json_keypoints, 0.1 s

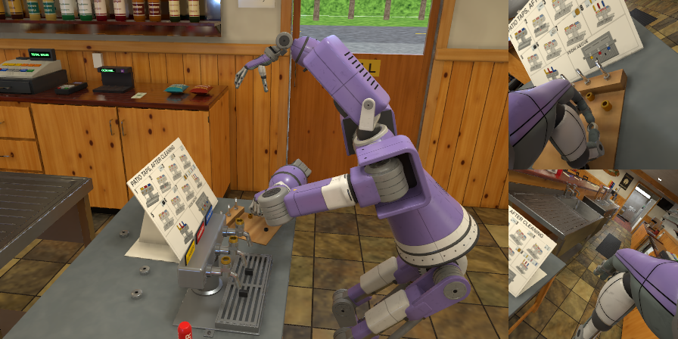R 522 -453 424, 12 7 -99, 98 12 12, 96, tips 15 -12 123, 21 106 124, 4 106 125, -13 107 122. L 436 -116 20, 11 3 -99, -95 -30 -12, 3, tips 18 -33 106, 19 -59 108, 7 -43 67, -10 -41 59. Base. Camera 283 1213 789, 12 -91 -40, -99 -14 0
{"right": {"points": [508.5, -461.6, 542.9, 465.3, -460.3, 416.8, 579.5, -445.8, 431.2], "thumb": [15.0, -12.1, 123.1], "index": [21.1, 105.7, 124.2], "middle": [4.0, 106.4, 125.3], "ring": [-12.5, 106.7, 121.6]}, "left": {"points": [422.3, -120.4, 139.4, 424.8, -119.9, 18.8, 447.0, -112.8, 21.6], "thumb": [18.0, -32.7, 106.4], "index": [18.7, -59.0, 107.9], "middle": [6.5, -43.3, 67.1], "ring": [-10.3, -40.8, 59.4]}, "base": [0.0, 0.0, 0.000]}

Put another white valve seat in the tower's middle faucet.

{"right": {"points": [508.4, -461.5, 543.2, 465.3, -460.2, 417.1, 579.4, -445.7, 431.5], "thumb": [14.9, -12.0, 123.1], "index": [21.1, 105.6, 124.3], "ring": [-12.6, 106.7, 121.6]}, "left": {"points": [422.8, -120.4, 143.2, 426.8, -119.3, 22.8, 446.1, -113.1, 25.2], "thumb": [18.2, -35.5, 104.7], "index": [18.8, -55.8, 105.9], "middle": [6.5, -43.3, 65.0], "ring": [-10.3, -42.2, 57.3]}, "base": [0.0, 0.1, 0.000]}
